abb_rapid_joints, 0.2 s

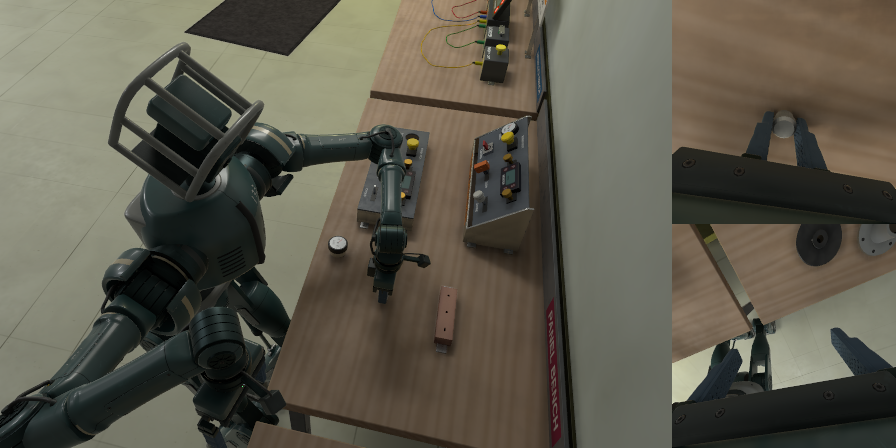R joints 151 70 -114 110 -59 115 -138, 328 -348 324, 1 0 -100, 0 -100 0, 110. L joints 81 43 -92 113 -99 86 80, 404 153 21, -1 0 -100, 17 -98 0, 26. Torso joints 378. Base. Camera 595 -599 1107, -27 62 -73, 92 40 0
T_ROB_R: MoveAbsJ [151.2,70.2,-114.2,109.7,-59.5,114.7,-138.1], vmax, fine, tool0;
T_ROB_R: g_MoveTo 110.0;
T_ROB_L: MoveAbsJ [81.4,43.4,-91.8,113.3,-98.6,85.5,80.3], vmax, fine, tool0;
T_ROB_L: g_MoveTo 26.5;
Set_torso [377.9];
Set_base [0.0,0.0,0.0];

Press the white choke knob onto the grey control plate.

T_ROB_L: MoveAbsJ [81.7,43.5,-91.6,113.5,-98.2,85.9,80.3], vmax, fine, tool0;
T_ROB_L: g_MoveTo 1.2;
